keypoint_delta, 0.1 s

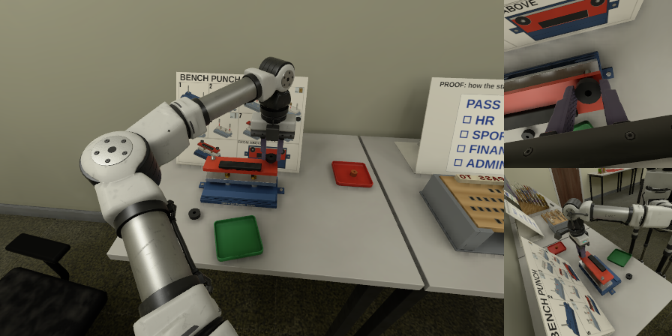R 55 400 532, 0 100 0, 99 0 -11, 31. Base. Head 5 40. Camera 515, 0 64 77, 100 0 0

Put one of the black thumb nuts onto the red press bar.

R500501500518500519482500481 B500500500 E500500
